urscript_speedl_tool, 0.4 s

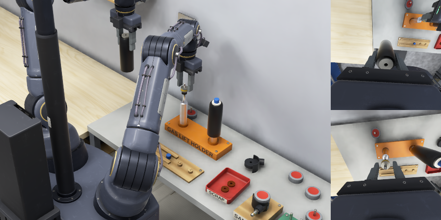R 85 1033 1606, 0 100 0, 71 0 -70, 39. L -125 887 1644, 0 100 0, 71 0 -70, 50. Base. Camera 1240, 1 58 81, 100 -1 0

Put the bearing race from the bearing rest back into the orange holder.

speedl(in_tool([-0.010, 0.015, -0.109, 0.00, 0.00, 0.00]), a=5) # right
rq_move(164) # right
speedl(in_tool([0.003, 0.005, 0.000, 0.00, 0.00, 0.00]), a=5) # left
rq_move(163) # left
set_base([0.000, 0.000, 0.000])
